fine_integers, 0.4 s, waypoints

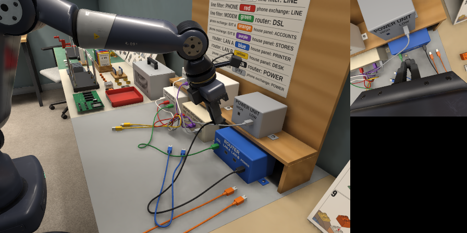R 645 -184 179, 38 -2 -92, -5 -100 0, 13. Base. Camera 299 -643 486, 39 79 -48, 90 -44 1
64480,-18420,17858,30700,-784,6108,1271,0,0,0

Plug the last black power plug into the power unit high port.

67124,-15256,17858,30815,83,6384,0,13,35,-3
